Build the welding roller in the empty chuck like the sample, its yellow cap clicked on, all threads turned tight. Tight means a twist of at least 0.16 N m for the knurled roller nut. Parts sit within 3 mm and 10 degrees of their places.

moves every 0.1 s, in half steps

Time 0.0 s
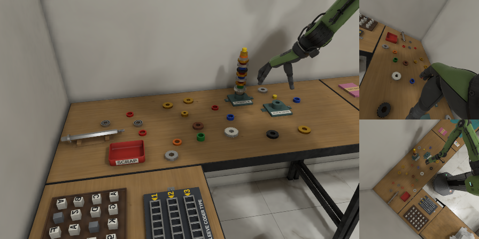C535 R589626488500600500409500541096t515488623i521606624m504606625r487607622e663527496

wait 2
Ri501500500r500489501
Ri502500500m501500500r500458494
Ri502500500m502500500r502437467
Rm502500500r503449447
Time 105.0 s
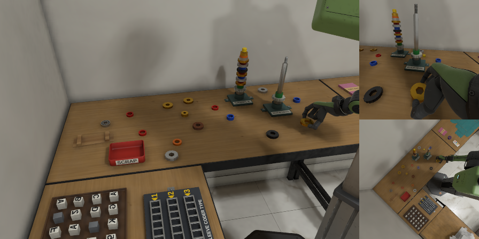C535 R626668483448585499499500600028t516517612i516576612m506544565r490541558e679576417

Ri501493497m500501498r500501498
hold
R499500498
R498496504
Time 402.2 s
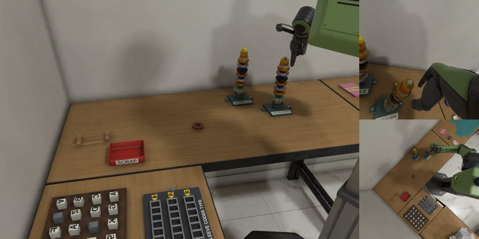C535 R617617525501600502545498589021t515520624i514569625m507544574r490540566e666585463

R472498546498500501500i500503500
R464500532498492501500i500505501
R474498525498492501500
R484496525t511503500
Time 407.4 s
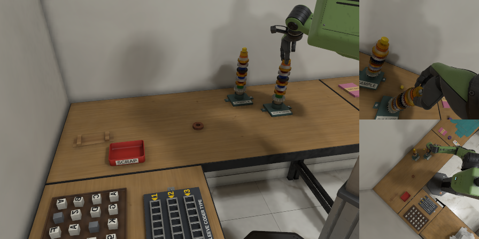C535 R609617527508600498523500597023t513528624i524563625m506568625r490541558e660589464

R502500499502524513500r500501498
R503500498504524512500m499481492
R504500499504524512500r500501499
R506500498505524514500
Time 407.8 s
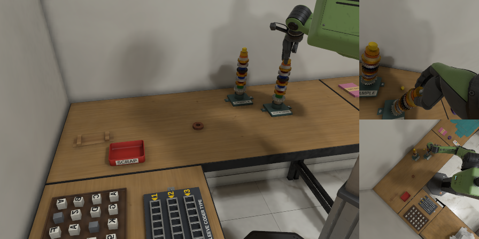C535 R609617527498600501538500592022t511528624i523562624m506568625r490543556e661588463

R505500496506524515500t510533486i498488495
R506500495506522515500
R506500495508518514500t512533486i498489496
R505500496507514512500
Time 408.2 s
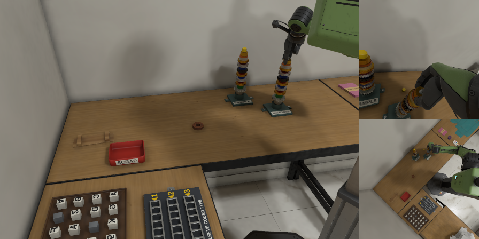C535 R609617527489599506549500587022t510528623i523562624m506569625r490543556e663587462

R503500498504510509500
R502500496502506506500
Rt512533486i498487495m499479492
hold
hold
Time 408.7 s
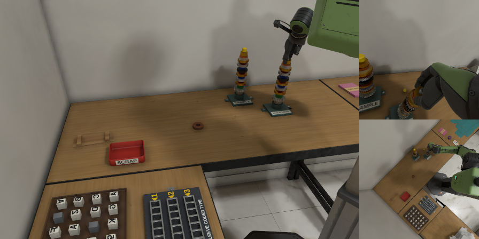C535 R609617527485598509553500585022t512529623i524562625m507569625r490543556e665587462

hold
Rt513532486
R502500499
hold
Rt504530487i498488496m499477491
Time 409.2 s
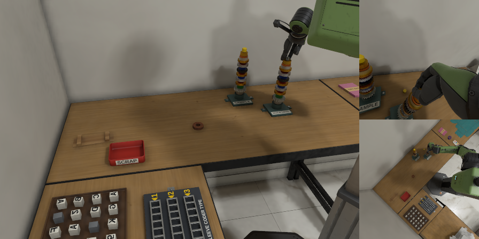C535 R609617528485598510553500585000t527548617i522556622m506562623r490543556e665587462

Rt493514494m500484494
Rt491505499i499493498m499489496
Rt490501501i500495499m499491498
Rt492498502i500496499m499492498r500501500
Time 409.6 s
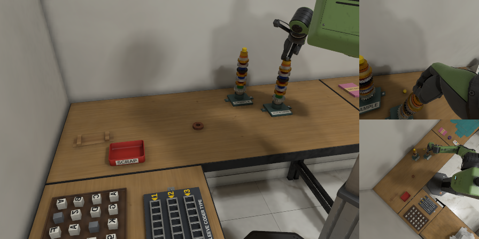C535 R609617528485598510554500584000t527549618i522557623m506561624r490543556e665587462

Rt491493503i500499500m500496499r500500501
Rt489481505i501509501m501506500r500499505
Rt488471507i501517502m501514501r500498506
Rt488468506i501517501m500515501r500499505
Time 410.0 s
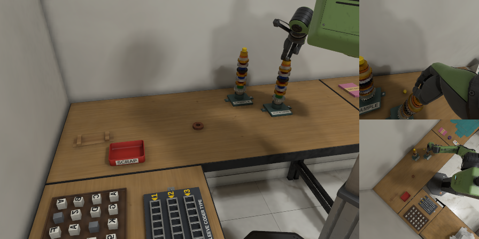C535 R609617528485598510554500584008t526546618i524569625m507570625r490541561e664587462

Rt486463506r500499505
Rt484459505r500499505
Rt482460503m500501500
Rt480458502
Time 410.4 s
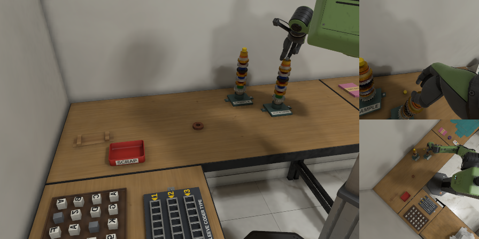C535 R609617528484598510554500584034t522527623i524576625m506576625r490540566e664587463

Rt479457500
Rt494491499
Rt506514501
Rt509520502
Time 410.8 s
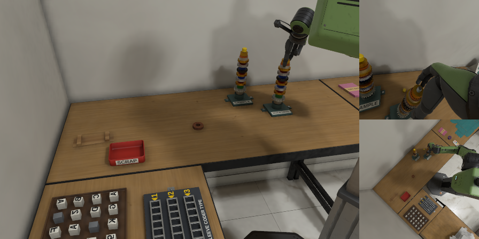C535 R610617526485598509554500584054t510507624i524576625m506576625r490540566e665587461

Rt507514501
hold
hold
Rt501501500
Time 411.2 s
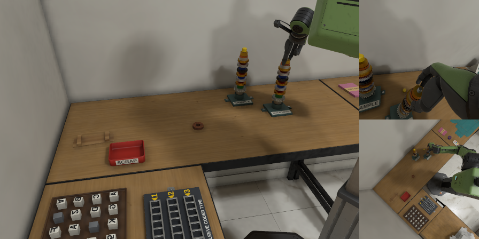C535 R609617526485598509553500584045t515516624i524576625m506576625r490540566e665587462

R500486500500502500500
R500470500502506499500
R500464500502508499500
R500468500502506499500
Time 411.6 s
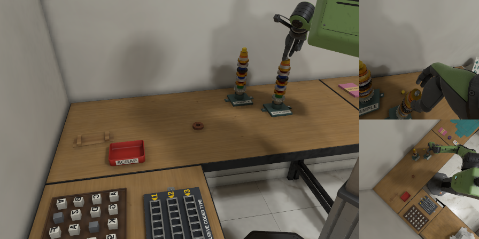C535 R609612527486598511557499582044t515517624i524576625m506576625r490540566e664587464

R500480500
R500492500499502498500
hold
R500500500500500500500
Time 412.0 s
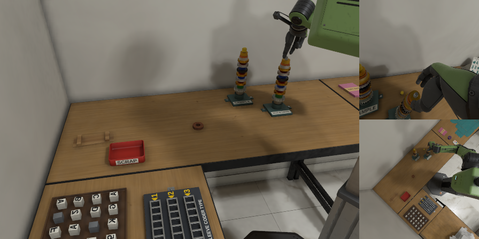C535 R610610527487599511558499582044t515517624i524576625m506576625r490540566e662586465

hold
hold
Rt500498501i499503501m500498499
Rt499490502i497512502m499484490
Rt500480501i495522501m499472474
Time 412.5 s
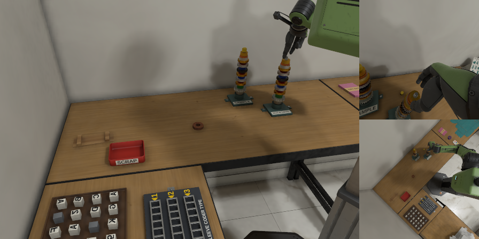C535 R610610527487598511558499582046t515516625i523578626m506575625r490540566e663586465

Rt500476498i494524498m500472457
Rt501481497i494517496m501484463
Rm501495480
Rm500498493
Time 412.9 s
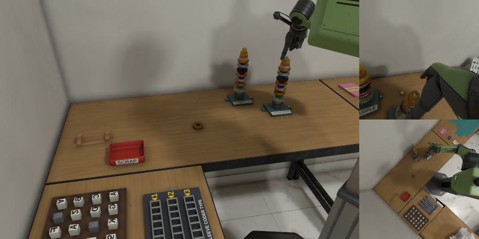C535 R610610527487598511558498582068t515490624i516604625m506544580r490540566e663586465

Rm500500496
hold
R497498502501498502500t500504501i500495501
R487492512509494506500t500511501i500488501
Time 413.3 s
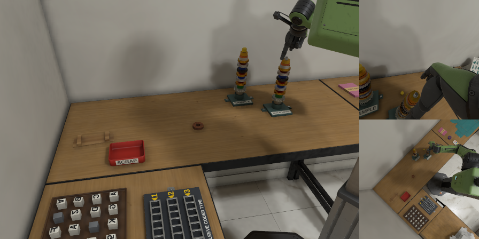C535 R610610527487598511558498582071t515488623i515604624m506543575r490540566e663586465

R479486526517488512500t500514501i500488500
R472482536522482516500t500513500
R473480543525478516500t500512500i500491499
R481482552527476512500t500513500i500487500
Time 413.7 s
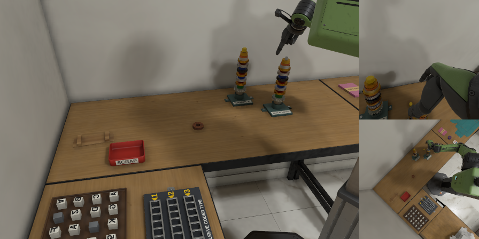C535 R604606535475594523548491587046t516505624i515589625m506544575r490540566e667583466

R495486559527474509500t500513500i500486500
R511494567525474506500t500511500i500488500
R522498569522474503500t500509500i500495500
R529502568520472500500t500502500i500496500
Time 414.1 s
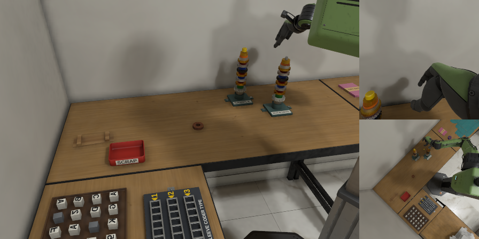C535 R605604549465587534531476592024t515519624i515573625m506543575r490540566e678571471

R530502563514470499500t500502500i500497500
R528502554511470502500t499500500i500499500
R524500545507468502500t501511498i501490498m500500498r500500498
R524500535504466502500t500502500i500499500m500500499r500500499
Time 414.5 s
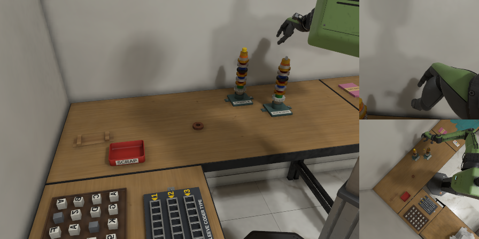C535 R611605560457584533510468594019t515523624i516570625m506543574r490540566e686554478

R524500525500466500500t501512498i501489498m500500499r500500499
R526498518496464498500t499497501i499504501m500500501r500500501
R528496511493464498500
R529492508489464496500
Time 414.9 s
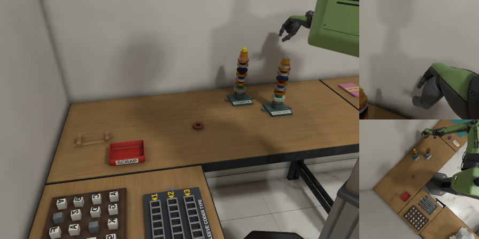C535 R615605564452585521488470595012t515528624i516566625m506543574r490540566e688538484

R528488504486464495500
R524484499485464496500
R522480493482466496500
R522478489479468496500
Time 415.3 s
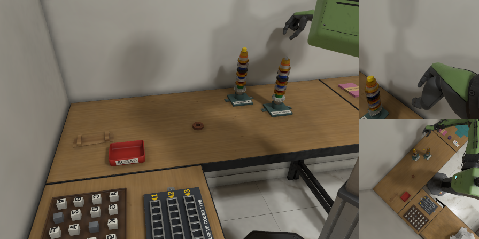C535 R622602563452587497460482590018t515524625i515570625m506543574r490540566e685524491

R520474487478470494500
R518476487481472494500
R513478488482476493500
R510482490486484495500
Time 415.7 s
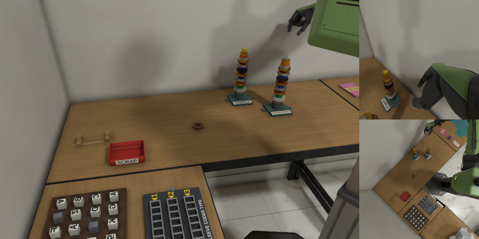C535 R626597560458587475442496582018t515524625i515570625m506543574r490540566e679515497

R507486492492488496500
R504494495496494498500
hold
hold
hold
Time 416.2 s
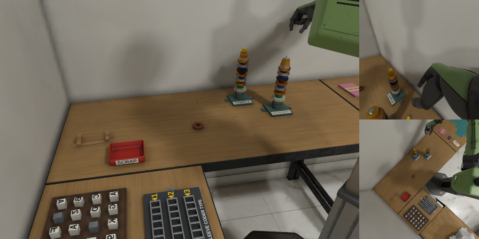C535 R627595559461587469438500579018t515524625i515570625m506543574r490540566e677513498

R499502498
R499508498e500508500
R499518498e498518501
R500526500e498528501
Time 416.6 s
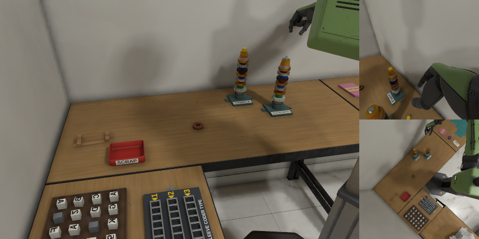C535 R627598558461587469438500579018t515524625i515570625m506543574r490540566e677514498

R500534503e498534501
R498542501e498542501
R498550501e500546500
R500556500e502548499
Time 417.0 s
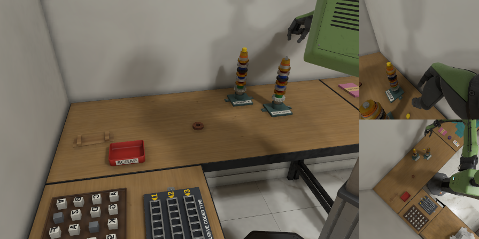C535 R627606558461587470438500579018t515524625i515570625m506543574r490540566e677523498

R500554500e502548499
R500550503e500546500
R500546503e498544501
R500548503e500544500
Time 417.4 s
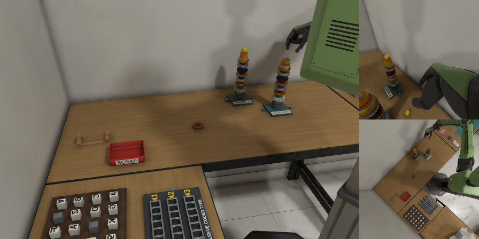C535 R627618558461587470439500579018t515524625i515570625m506543574r490540566e677533498

R498548501e500544500
R498548501e500544500
R500546503e500544500
R500546503e500544500
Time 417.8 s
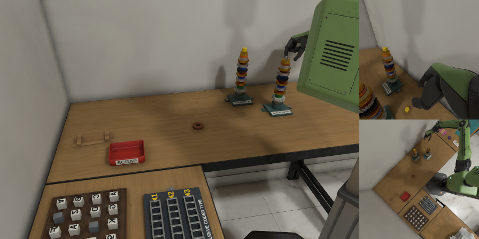C535 R627628558461587470439500579018t515524625i515570625m506543574r490540566e677543498

R500546503e500544500
R498548501e500544500
R498548501e500544500
R498548501e500544500
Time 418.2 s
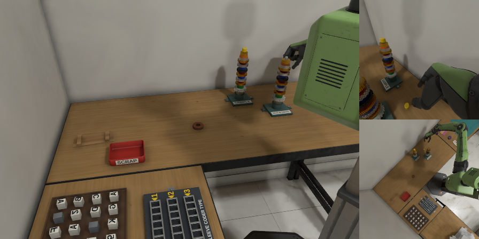C535 R627638558461587470439500579018t515524625i515570625m506543574r490540566e677553498

R500546503e498544501
R500546503e500544500
R500548503e500544500
R498548501e500544500
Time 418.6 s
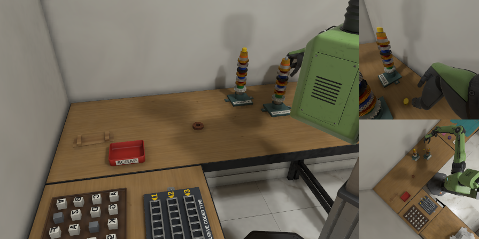C535 R627648558462587470439500579018t515524625i515570625m506543574r490540566e677563498

R498546501e500544500
R498546501e500544500
R500548503e500544500
R498548501e500546500
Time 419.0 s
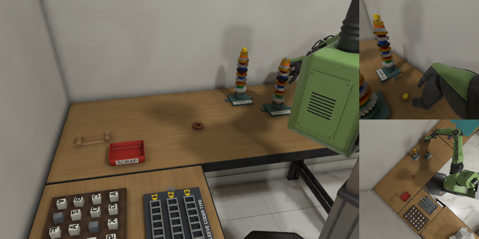C535 R627658558462587470439500579018t515524625i515570625m506543574r490540566e677573498

R498544501e498544501
R500534503e497542502
R500524503e498530501
R500514500e498516501
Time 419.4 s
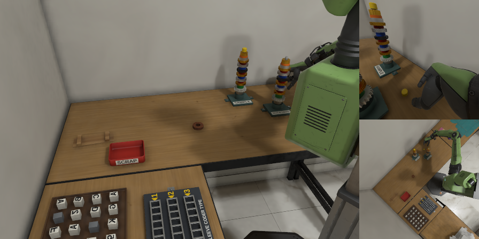C535 R627665559461587469438500579018t515524625i515570625m506543574r490540566e676582498

hold
R500502497
hold
hold
hold
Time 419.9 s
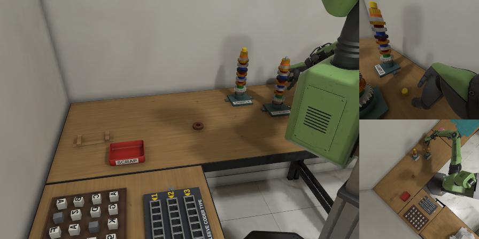C535 R627665558461587469438500579018t515524625i515570625m506543574r490540566e677582498

R499500498
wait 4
R477506490
R457512480
R453518478499506498500
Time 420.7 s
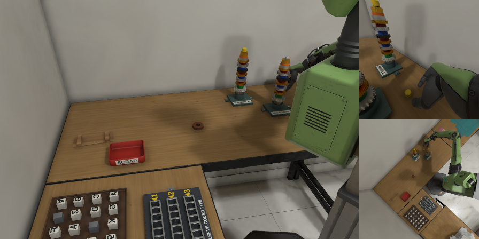C535 R623666556461587469438500579018t515524625i515570625m506543574r490540566e676582499

R459524479499512498500
R472528486502516499500
R484526492502518499500
R492520496502518499500
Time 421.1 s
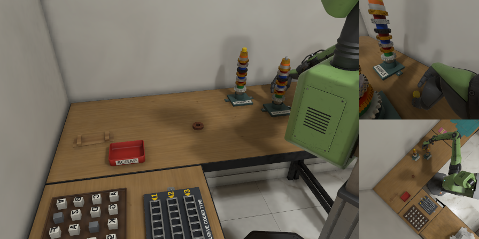C535 R616672554459587474447501585018t515524625i515570625m506543574r490540566e677583498

R496516498502516499500
R498512497502512499500
R499510498502510499500
R500508500
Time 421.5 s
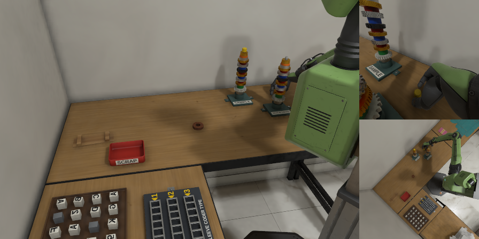C535 R616674553458588479456500590018t515524625i515570625m506543574r490540566e678585497

R500506500500504500500
hold
Rt500507500i500496500
hold
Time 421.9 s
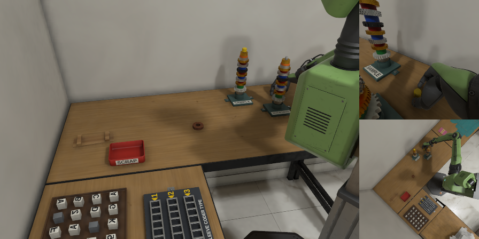C535 R616675553457588480457500590018t515524625i515570625m506543574r490540566e678585497

Ri500495500
Rt500506500i500495500
Rt499505500i499495500
Rt499506500i500495500
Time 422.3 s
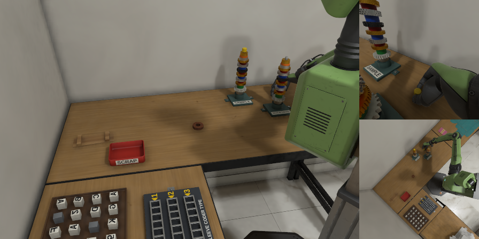C535 R616675553457588479457500590008t516531625i515564626m506543574r490540566e678585497

Rt499504498i500497499
Rt500511496i502491497m500500498r500500498
Rt501517494i503485495m500500497r500500497
Rt501512496i502488496m500500497
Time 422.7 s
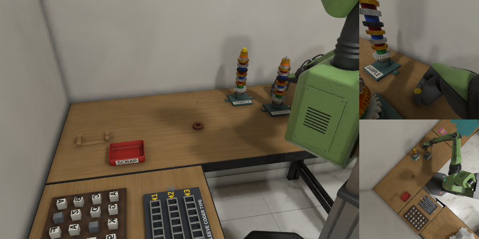C535 R616675553457588479457500590006t516533624i516563625m506544573r490540564e678585497

Rt500507498i500493498m500500497r500500497
Rm500500497r500500497
Rm500500497
Rm500500497r500500497
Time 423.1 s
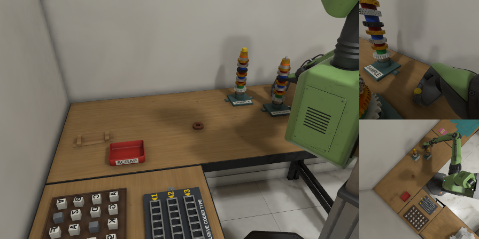C535 R616675553457588480457500590006t516532624i515563625m506544568r490540561e678585497

hold
R500498500m500500497r500501497
R500488500e500488500
R500476500e500474500
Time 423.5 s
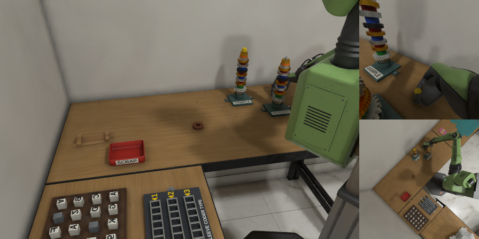C535 R616673554457588479457500590006t515532624i515563625m506544565r490541557e678584497

R500462497m500501498r500501499e500464500
R500454497e500458500
R500444497e498452501
R502446499e498452501
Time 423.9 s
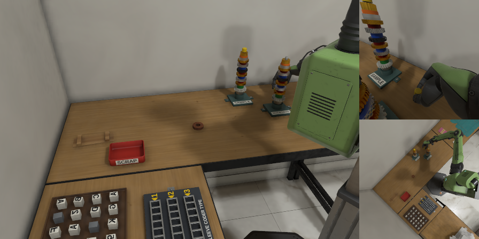C535 R615665553457588479457500590007t515532624i515563625m506545564r490542557e678575497

R502448499502502499500e498454501
R502448496e500454500
R502450496e500454500
R502450496e498454501
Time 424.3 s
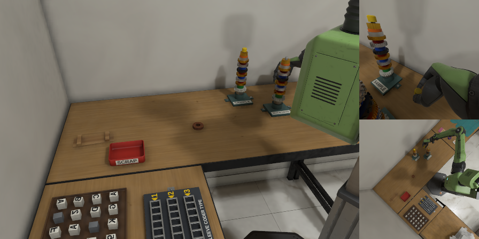C535 R615653554457588479457500590007t515532624i515563625m506545564r490542557e678565497

R502452496e498454501
R502450496e498454501
R502450496e500454500
R502448496e498454501
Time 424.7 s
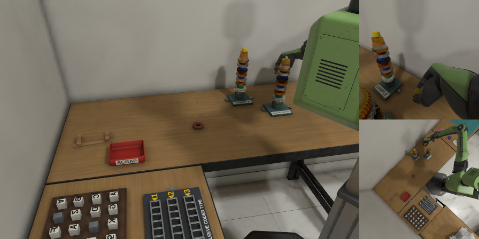C535 R615645554457588479457500590007t515532624i515563625m506545564r490542557e678555497

R502450496e500454500
R502452496e500454500
R502458496e500456500
R502466496e502462499
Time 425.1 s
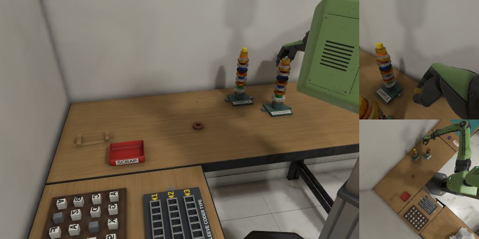C535 R616634554457588480457500590007t515532624i515563625m506545564r490542557e678545497

R500480497e500476500
hold
hold
hold
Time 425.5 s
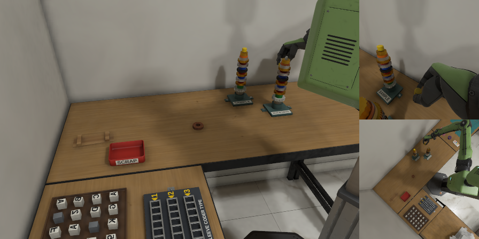C535 R616633553457588480458500591007t515532624i515563625m506545564r490542557e679543497

hold
hold
R493488498500490500500
R486478495502478499500
R480468493502470499500
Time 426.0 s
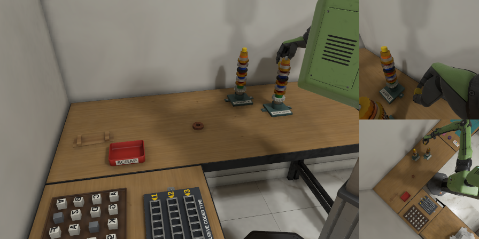C535 R614631553459588477451500587007t515532624i515563625m506545564r490542557e677541498

R478464491502466499500
R479460488502464499500
R482460489502464499500
R483458488500464497500
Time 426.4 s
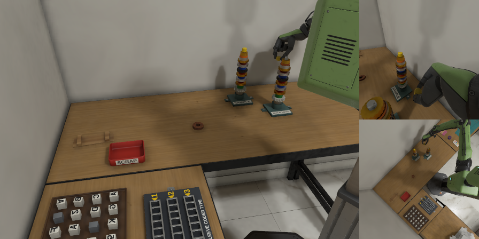C535 R611624551466589470433499574007t515532624i515563625m506545564r490542557e672535501

R486458488500464497500
R485458486502464499500
R486458485502464499500
R490458483502464499500
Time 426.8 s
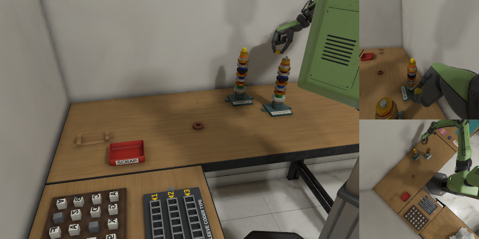C535 R608614547478590462414500550007t515532624i515563625m506545564r490542557e666529504

R490462480502464499500
R492468473500464500500
R494476469497464500500
R499486466497464500500
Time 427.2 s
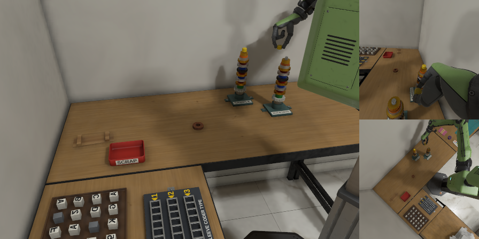C535 R607608543488590459404500529007t515532624i515563625m506545564r490542557e661524505

R501494462497466500500
R502500463496470501500
R503504468496474501500
R502504476497480500500
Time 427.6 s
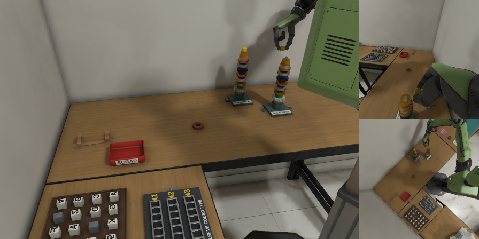C535 R607607536498589455400500506007t515532624i515563625m506545564r490542557e656522507

R502504483497486500500
R501502492
R500500497500498500500
Rt501507499i501492498
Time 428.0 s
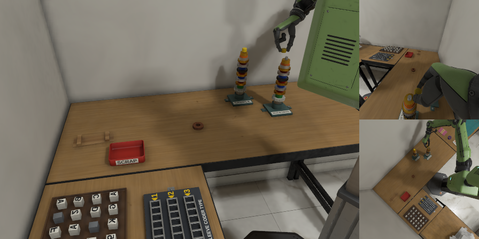C535 R608608533502589454400501497007t515532624i515563625m506545564r490542557e655522507

hold
hold
hold
R503502490500492500500
